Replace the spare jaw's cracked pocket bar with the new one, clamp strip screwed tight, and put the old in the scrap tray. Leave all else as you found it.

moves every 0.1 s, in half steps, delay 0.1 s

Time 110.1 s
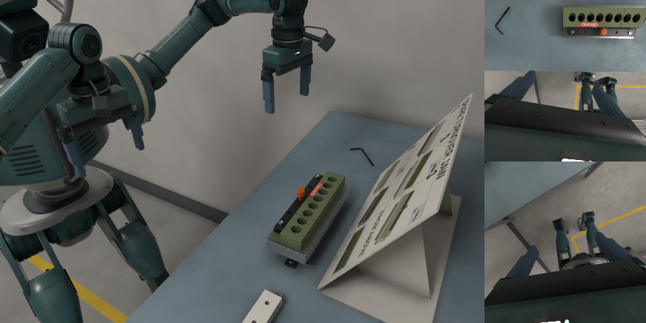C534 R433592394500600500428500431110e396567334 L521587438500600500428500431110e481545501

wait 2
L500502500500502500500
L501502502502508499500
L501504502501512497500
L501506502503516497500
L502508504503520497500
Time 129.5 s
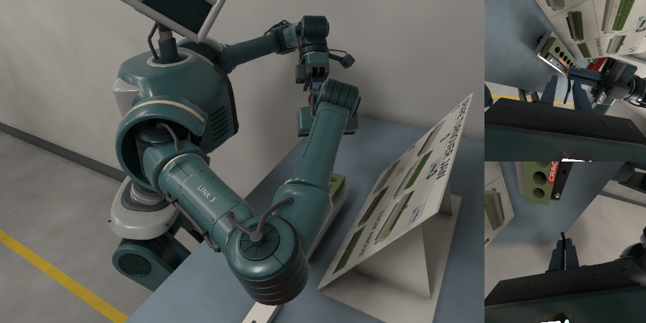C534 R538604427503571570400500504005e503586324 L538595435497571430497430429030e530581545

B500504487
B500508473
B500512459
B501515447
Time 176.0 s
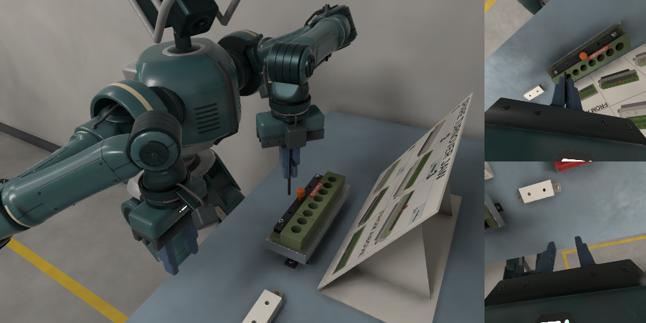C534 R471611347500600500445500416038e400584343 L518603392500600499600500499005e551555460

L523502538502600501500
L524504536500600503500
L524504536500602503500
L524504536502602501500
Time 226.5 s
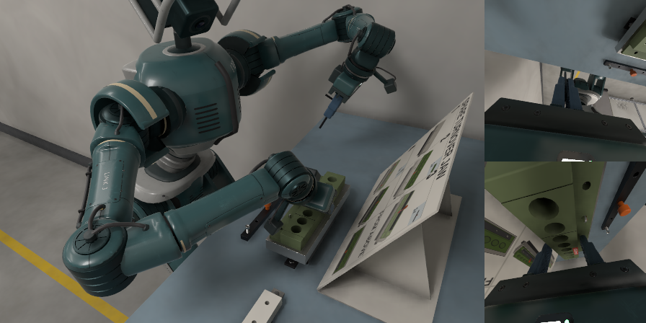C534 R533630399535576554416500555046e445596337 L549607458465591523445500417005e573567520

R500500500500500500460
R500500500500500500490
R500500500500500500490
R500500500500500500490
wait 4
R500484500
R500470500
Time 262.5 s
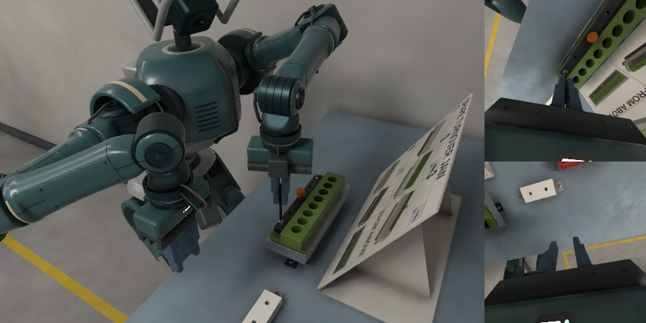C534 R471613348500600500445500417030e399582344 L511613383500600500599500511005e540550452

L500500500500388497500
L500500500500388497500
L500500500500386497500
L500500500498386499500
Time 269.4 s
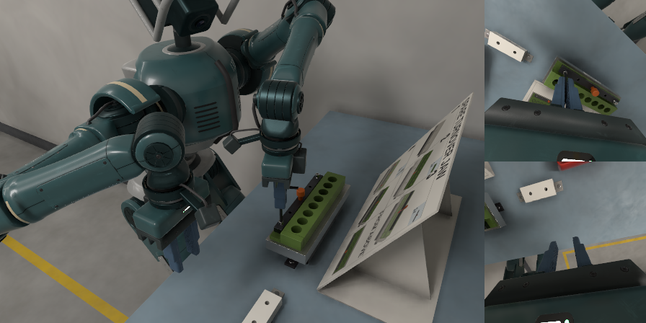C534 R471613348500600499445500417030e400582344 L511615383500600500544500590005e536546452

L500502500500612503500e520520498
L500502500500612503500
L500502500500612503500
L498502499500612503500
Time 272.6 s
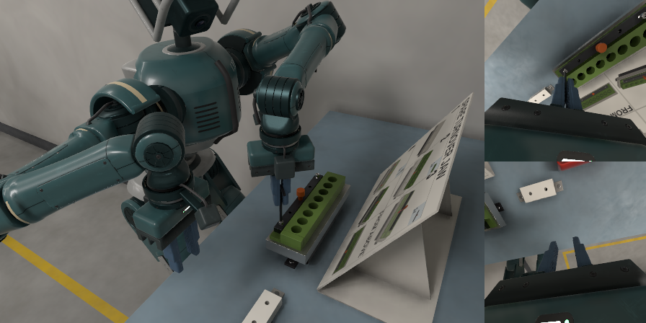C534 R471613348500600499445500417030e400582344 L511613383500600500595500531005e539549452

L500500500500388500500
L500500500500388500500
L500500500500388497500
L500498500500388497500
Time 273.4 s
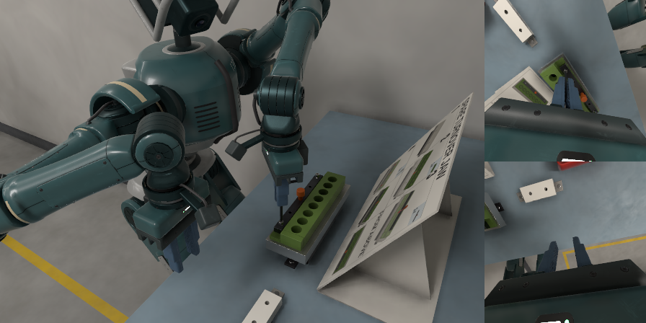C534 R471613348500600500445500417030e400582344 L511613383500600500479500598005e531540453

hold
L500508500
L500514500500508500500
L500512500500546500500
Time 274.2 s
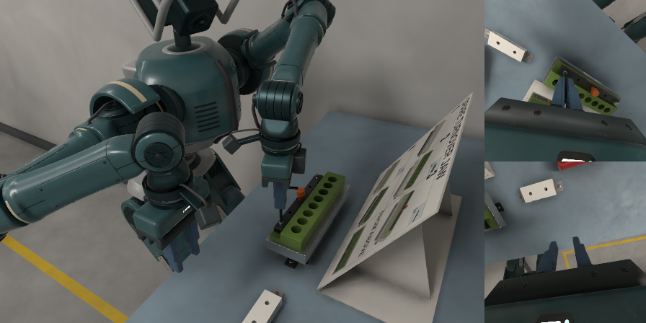C534 R471613348500600499445500417030e400582344 L511615383500600500543500590005e535545452

L500502500500614503500
L500502500500614503500
L498502499500614503500
L498502499500614503500
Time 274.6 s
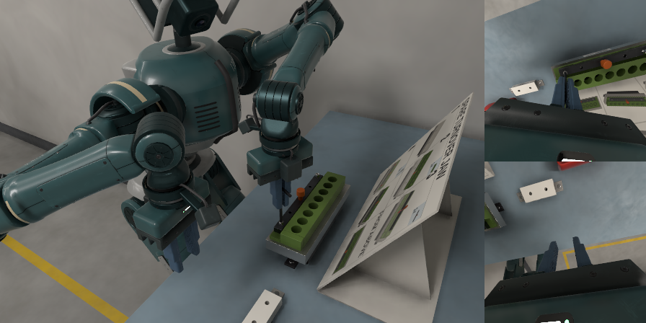C534 R471613348500600499445500417030e400582344 L511615383501600500596499527005e540551451

L498502499500612503500
L498502499499612504500e513520498
L498502499499614504500
L498502499500614503500
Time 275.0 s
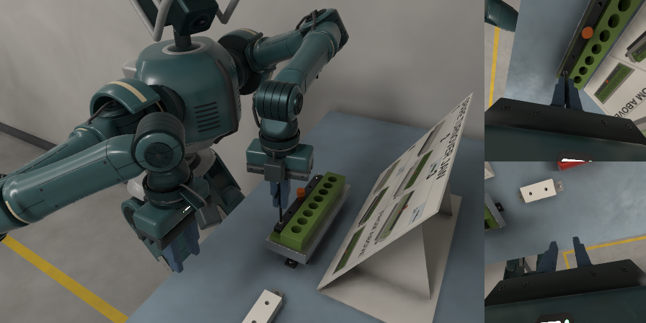C534 R471613348500600499445499417030e400582344 L511615383501600500578500437005e542555451

L498502499500612503500
L498502499500612503500
L498502499500612506500
L498502499502614504500
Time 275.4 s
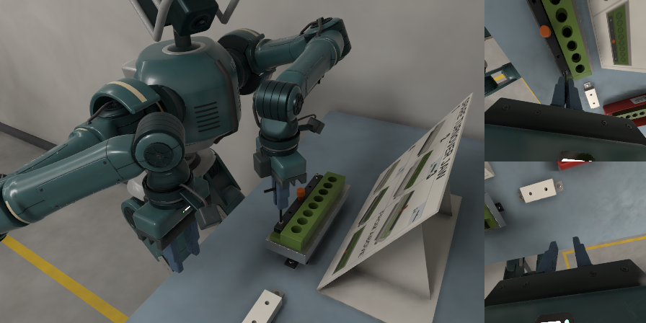C534 R471613348500600499445500417030e400582344 L511615383501600500515500401005e544560450

L498502499500614503500
L498502499500614503500e504512498
L498500499500606503500
L498494499500566503500
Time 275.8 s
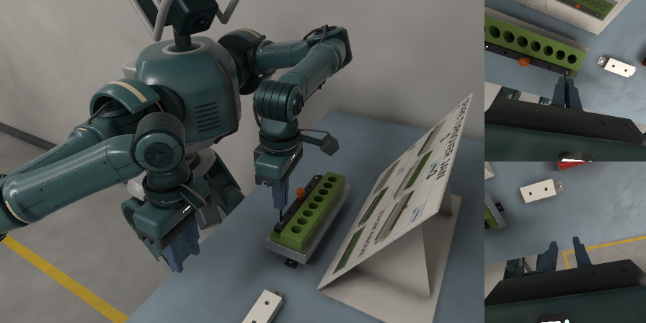C534 R471613348500600499445500417030e399582344 L511615383501600500436501423005e545563450

L498488499500516503500
L497488500500456500500
L500494500500410497500
L500500500500390497500
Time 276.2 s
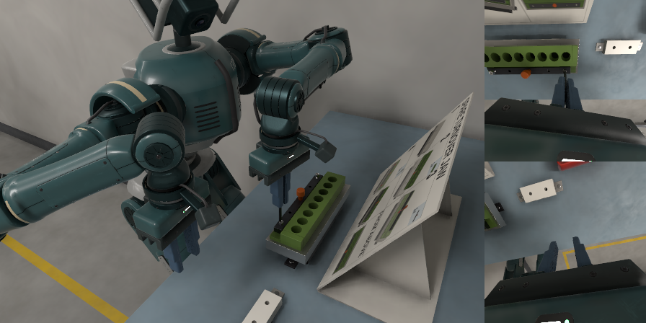C534 R471613348500600499445500417030e399582344 L511614383500600500440500420005e545562450

L500500500498388499500
L500500500498386499500
L502500501498388499500e493478505
L502500501500386497500
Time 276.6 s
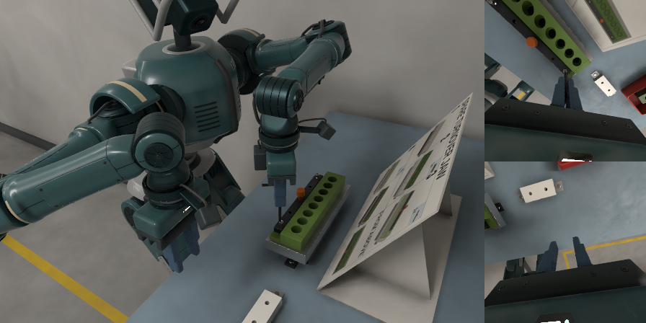C534 R471613348500600499445500417030e399582344 L511614383500600500519500402005e544558450

L502500501501386498500
L500500500498386499500
L500498500498388499500
L500500500500388497500
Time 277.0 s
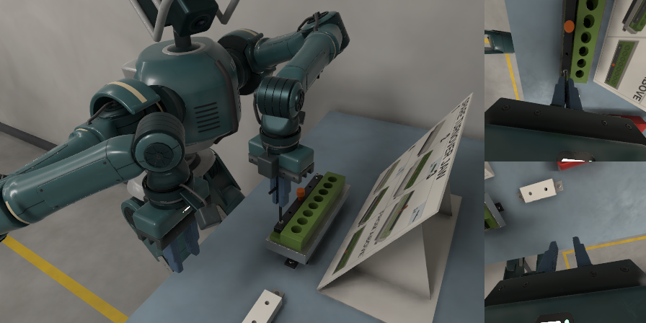C534 R471613348500600499445500417030e400582344 L511614383500600500586500450005e542554451

L500500500501388498500e483472501
L500500500498388499500
L500498500500386497500
L500500500501388498500
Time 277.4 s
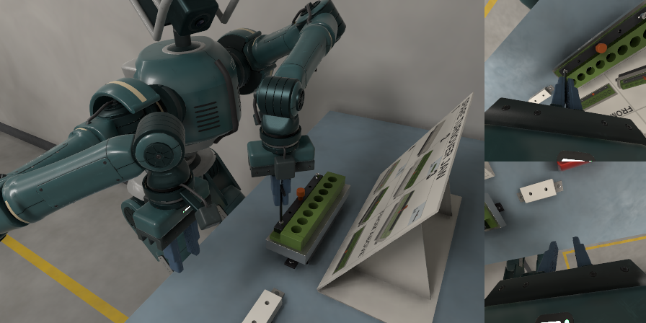C534 R471613348500600500445500417030e399582344 L511614383500600500595500531005e538548452

L501500498500388497500
L500500500500388497500
L499500502498388499500
L500500500498388499500
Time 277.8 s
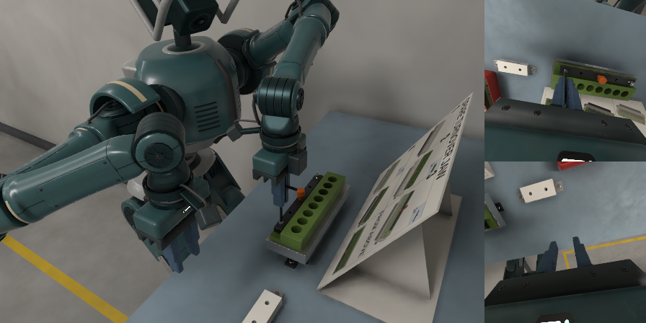C534 R471613348500600500445500417030e399582344 L511614383500600500539500592005e534543453

L500500500501396498500
L500498500501434498500
L500498500500476500500
L500500500
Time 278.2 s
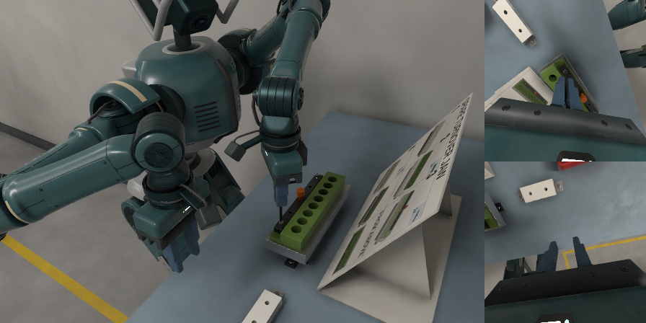C534 R471613348500600500445500417030e399582344 L511613383500600500479500598005e531540453

L500500500500500500500
L500500500
L500502500
L500508500
L500514500500508500500
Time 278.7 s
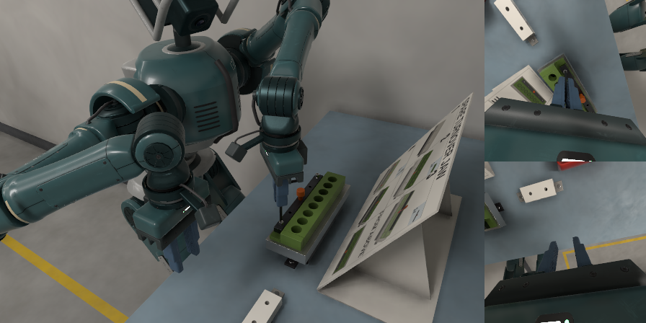C534 R471613348500600499445500417030e399582344 L511614383500600500479500598005e531541453

L500510500500546500500e507510498
L500504500500590503500e517516499
L500502500500610503500
L500502500500614503500
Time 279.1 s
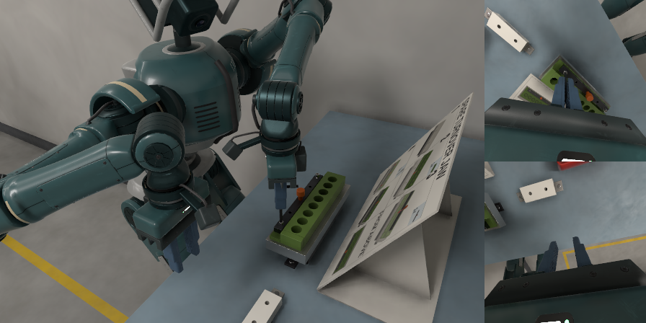C534 R471613348500600499445500417030e399582344 L511615383500600500534500594005e534544452

L500502500500612503500
L500502500500612503500
L500502500500614503500
L498502499500612503500
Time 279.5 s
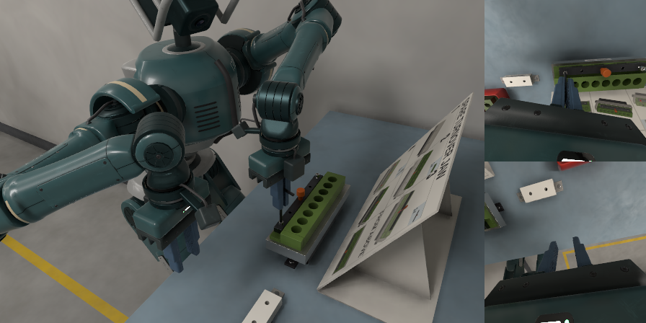C534 R471613348500600499445500417030e399582344 L511615383501600500588499547005e539549451

L498502499500612503500
L498502499499614504500
L498502499499614504500
L498502499500612503500e510518498
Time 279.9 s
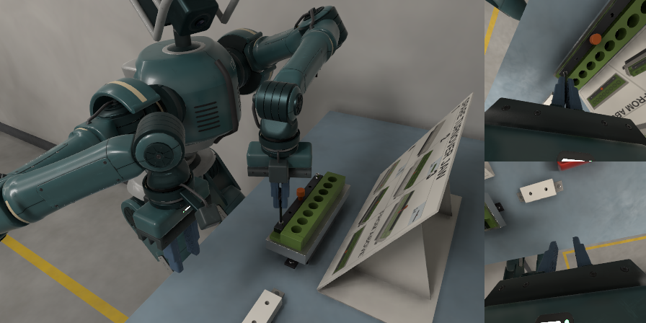C534 R471613348500600499445500417030e399582344 L511615383501600500593500464005e542555451

L498502499500612503500
L498502499500614503500
L498502499500612506500
L498502499500612506500
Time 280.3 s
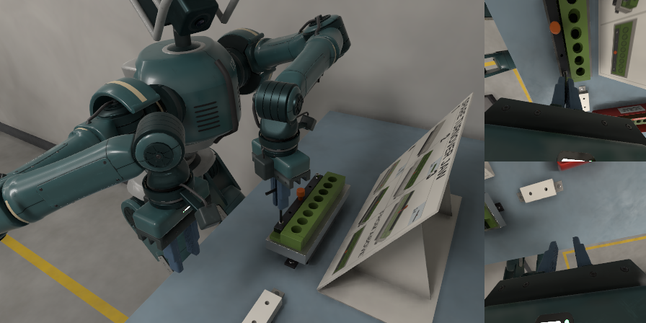C534 R471613348500600499445500417030e399582344 L511615383501600500535500406005e544559450

L498502499500612503500
L498502499500614503500
L498502499500612503500
L498500499500604503500
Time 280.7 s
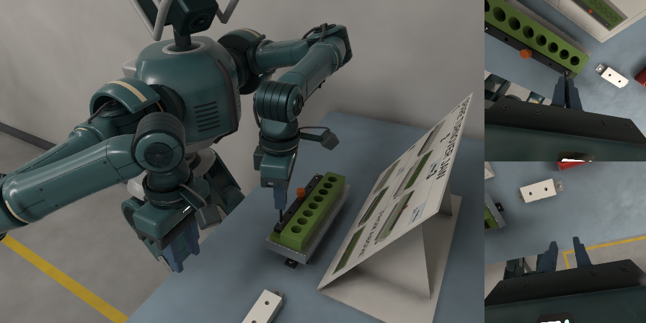C534 R471613348500600499445500417030e399582344 L512616383501600500444501417005e545563450

L498494499500566503500
L498488499500516503500
L497488500500456500500e495482503
L500494500500410497500
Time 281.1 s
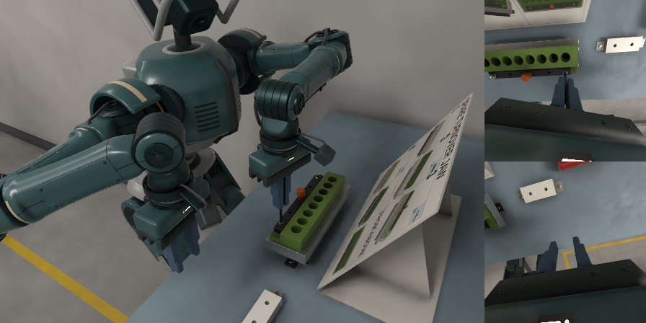C534 R471613348500600500445500417030e399582344 L511614383500600500426500432005e545563450

L500498500500390497500
L500500500498388499500
L500502500498388499500
L502500501498388499500
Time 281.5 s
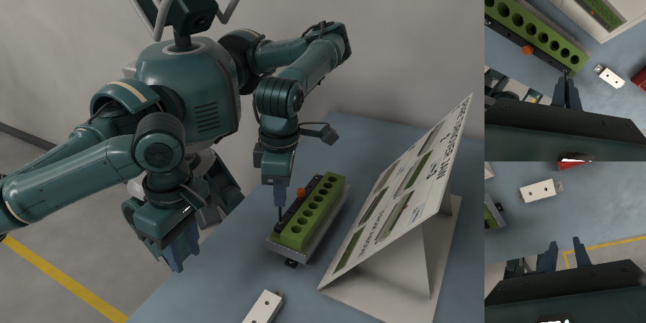C534 R471613348500600499445500417030e400582344 L511614383500600500508500400005e544559450

L502500501500386497500
L500500500501386498500e489476504
L498500499498388499500
L500498500498388499500
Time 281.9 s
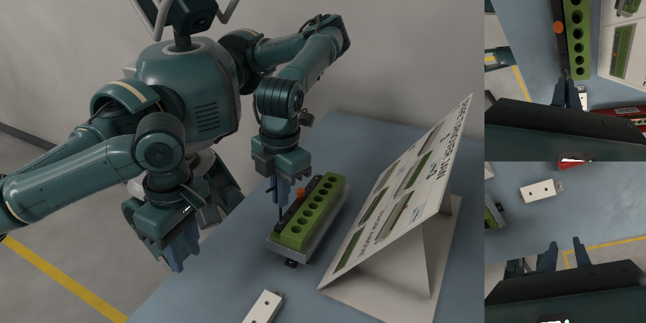C534 R471613348500600499445500417030e400582344 L511614383500600500574500433005e542554451

L502500501500388497500
L503500500501388498500
L498500499498388499500
L500500500500388497500
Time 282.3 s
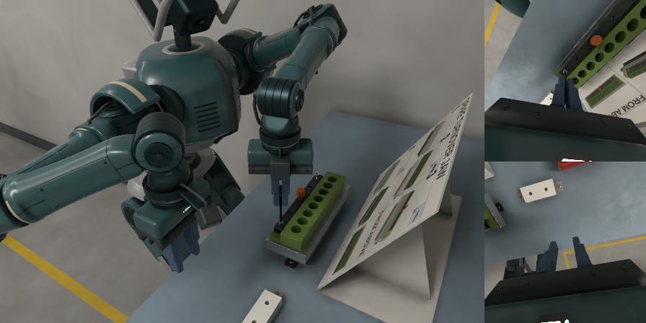C534 R471613348500600500445500417030e400582344 L511614382500600500598500521005e540550452

L499500502501386498500e479472503
L500498500500386500500
L500498500500388497500
L500500500500388497500
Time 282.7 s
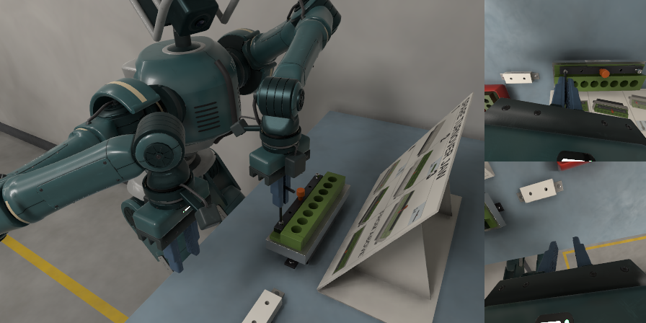C534 R471613348500600499445500417030e400582344 L511614383500600500549500587005e535545452

L500500500500386497500
L500500500501394498500
L500500500500434500500
hold
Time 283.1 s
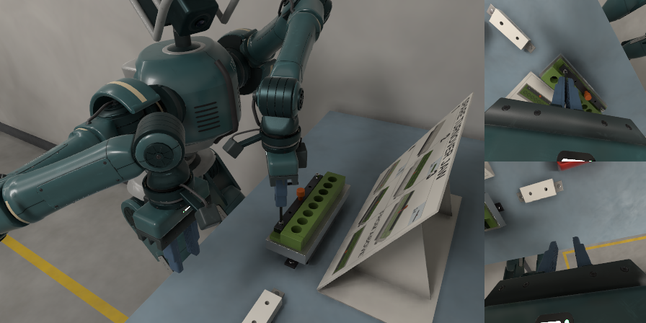C534 R471613348500600500445500417030e399582344 L511614382500600500483500599005e531541453

hold
hold
L500506500
L500512500500508500500
